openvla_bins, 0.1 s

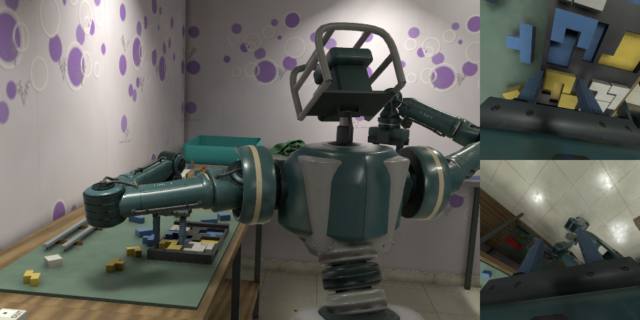R 440 24 1608, -3 99 16, 77 13 -63, 57. L -191 214 1440, -4 99 16, 99 6 -13, 57. Base. Camera 499, 3 -99 -17

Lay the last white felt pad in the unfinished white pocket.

128 128 128 128 128 128 133 128 125 128 128 128 128 133 128 128 128
